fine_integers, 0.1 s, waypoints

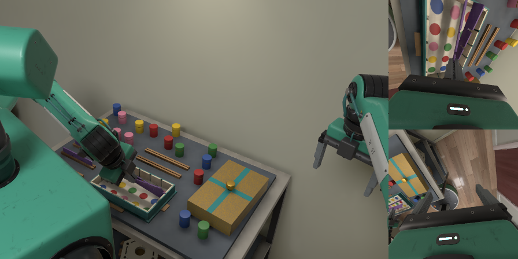R 646 -302 315, 0 0 -100, 0 -100 0, 110. L 448 204 89, 47 4 -88, 84 27 46, 2. Base. Camera -39 -472 858, 61 55 -58, 70 -72 5
64647,-30150,31533,31406,-2,-33,11000,44786,20418,8949,16434,21916,4562,196,0,0,0

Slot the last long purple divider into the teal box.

64667,-30151,31527,31405,-3,-18,11000,44159,20461,9803,17823,23213,2260,1,18,-9,-1
